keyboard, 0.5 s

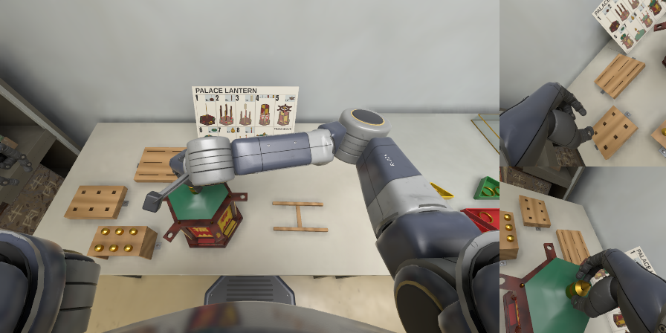R -149 458 240, 0 100 0, -70 0 71, 28, tips 14 24 125, 24 68 125, 6 68 125, -10 43 56, -22 41 51. L -559 416 242, -1 100 0, -26 0 -96, 11, tips 15 -28 125, 15 -66 126, 6 -43 74, -10 -40 66, -21 -39 60. Base. Head 0 57. Camera 749, 0 84 54, 100 0 0

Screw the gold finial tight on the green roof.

R> d1 q46 z2 thumb 0 -1 0 index 0 1 0 ring 0 -1 4 little 1 -1 4 L> x1
